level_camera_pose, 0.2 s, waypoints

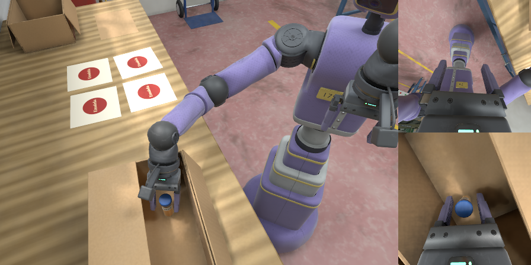R -95 580 254, -5 86 -50, -100 0 9, 46. L 264 365 302, 0 100 0, -92 0 40, 68. Camera 645, -2 77 64, 100 2 0
R476645314495586450400500509046 L566591325500600500408500540068

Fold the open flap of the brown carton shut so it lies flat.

hold
